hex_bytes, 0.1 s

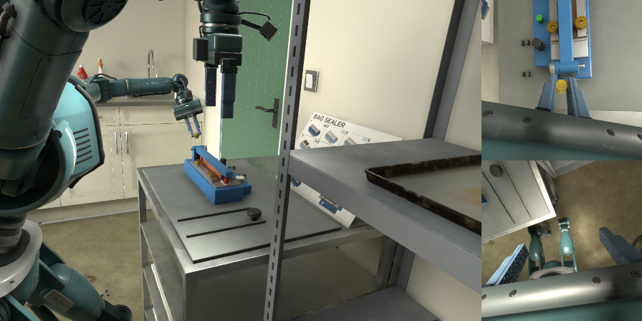R -36 98 611, 0 100 0, 31 0 -95, 110. L -159 315 1265, 37 85 -39, -93 32 -19, 17. Base. Camera 481, 2 31 95, 100 -5 0

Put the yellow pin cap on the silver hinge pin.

80080080080080080000082281C8007ED78B8D3FF8800800800
